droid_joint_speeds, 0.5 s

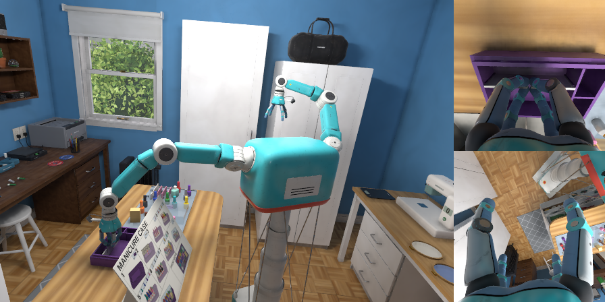R joints 131 53 -87 84 -48 104 151, 394 -142 523, 0 0 -100, 0 100 0, 126, tips 0 -73 123, 72 0 123, 0 72 123, -72 0 123. L joints 38 103 -131 60 4 43 -70, 39 816 52, -2 2 -100, 93 36 -1, 5, tips 0 9 123, 9 0 123, 0 -9 124, -10 0 123. Torso joints 565. Base. Camera -978 747 824, 87 -37 -33, -36 -93 8

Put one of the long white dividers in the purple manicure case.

[0.00, 0.00, 0.00, 0.01, 0.00, 0.00, 0.00, 0.00, 0.000, 0.000, 0.000, 0.000, 0.000, 0.000, 0.000, 0.000, 0.000, 0.000, 0.000, 0.000, 0.23, 0.22, 0.04, 0.15, -0.43, 0.03, 0.25, 0.83, 0.000, 0.019, -0.001, 0.020, 0.000, 0.001, 0.000, -0.020, -0.001, -0.022, 0.000, 0.001, 0.000, 0.000, 0.000, 0.000]
